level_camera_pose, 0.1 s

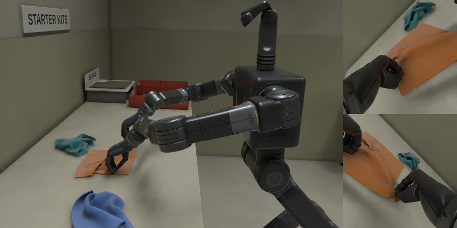R -173 549 1349, -2 100 0, -100 -2 -8, 0, tips 15 38 125, 20 50 126, 4 51 125, -13 47 122, -28 49 109. L -195 587 1141, -2 100 0, 99 3 -12, 0, tips 16 -52 117, 21 -57 124, 4 -56 122, -12 -58 122, -28 -60 109. Base. Camera 602, 1 29 96, 100 -4 0
R457637587498600500400498492000t500500500i500500500m500500500r500500500l500500500 L451647535498600500599503488000t500500500i500500500m500500500r500500500l500500500 B500500500

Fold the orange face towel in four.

Rt504535482i499481491m501490495l500501500 L451647535497600500599503488003t499512508i500500502m500499503r500506500l500505500
